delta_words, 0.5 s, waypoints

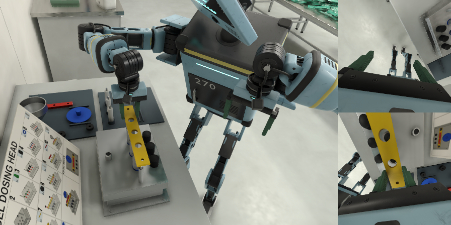R -89 605 674, 1 100 0, -96 1 -29, 39. L 267 490 543, 1 100 1, -86 0 52, 110. Base. Camera 1612, 6 65 75, 100 -8 0

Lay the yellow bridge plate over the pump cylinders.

R left 2 down 1 away 2 tipaway 0 close 8 L right 0 B500500500
